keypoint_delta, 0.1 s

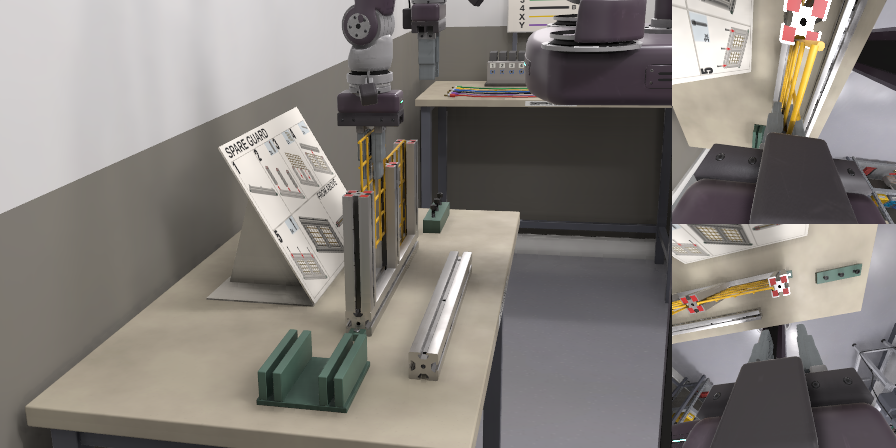R 165 190 1636, 0 100 0, 25 0 97, 36. L 47 307 1356, 0 100 0, 97 0 -25, 9. Base. Camera 537, -1 28 96, 100 3 0

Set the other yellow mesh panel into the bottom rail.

R500500500500500500500500500 L501535500490500503507499499 B500500500
